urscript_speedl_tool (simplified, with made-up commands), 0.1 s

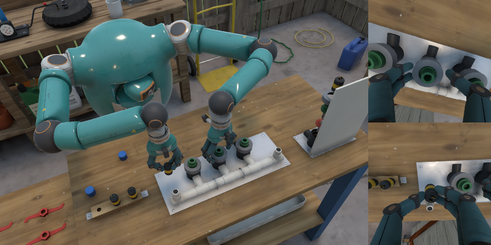R -122 757 512, 0 100 0, 92 0 39, 16, tips 0 -15 144, 12 17 146, -12 18 146. L 53 801 589, -2 100 0, 82 1 58, 64, tips 0 41 145, 12 -40 147, -12 -40 146. Base. Camera 1725, -6 73 68, 100 9 0

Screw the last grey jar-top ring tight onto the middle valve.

right: speedl(in_tool([0.000, 0.000, 0.000, 0.00, 0.00, 0.00]), a=5)
right: rq_move(253)
right: set_thumb([0.000, 0.000, 0.000])
right: set_index([0.000, 0.000, 0.000])
right: set_middle([0.000, 0.000, 0.000])
left: speedl(in_tool([0.002, -0.002, 0.010, 0.00, 0.00, 0.00]), a=5)
left: rq_move(145)
left: set_thumb([0.000, 0.000, 0.000])
left: set_index([0.000, 0.000, 0.000])
left: set_middle([0.000, 0.000, 0.000])
set_base([0.000, 0.000, 0.00])
